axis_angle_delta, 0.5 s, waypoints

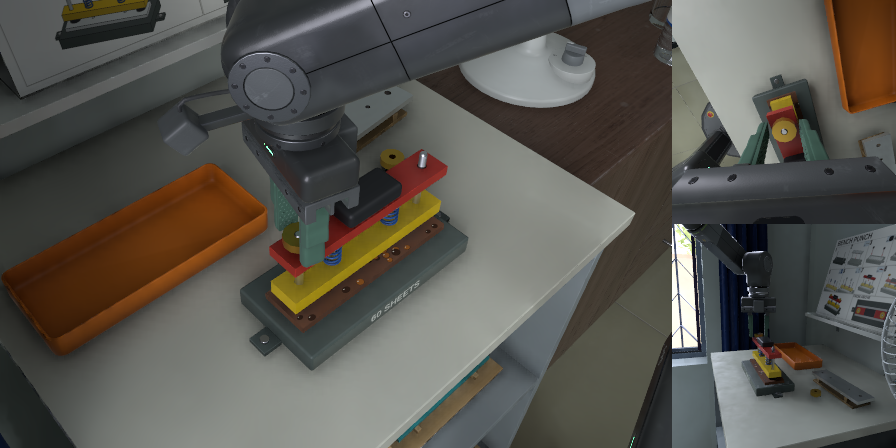R 505 139 128, 0 0 -100, 88 -47 0, 38. Camera 273 478 576, 34 -59 -73, -85 -53 3

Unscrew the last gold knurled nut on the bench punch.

position: 0.0 0.0 -0.1; rotation: -0.01 0.00 1.00 5.4; gripper: 0.0
